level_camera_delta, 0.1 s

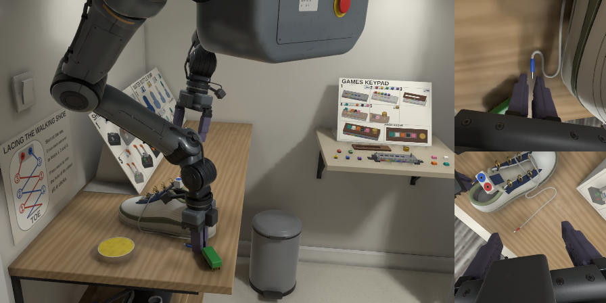R -100 409 1195, -17 97 -19, -75 0 67, 94. L -51 635 952, 2 100 3, 44 -3 90, 12. Base. Camera 648, 1 36 93, 100 -3 0

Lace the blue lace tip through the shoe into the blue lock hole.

R500500500 L500501501500500500495 B500500500
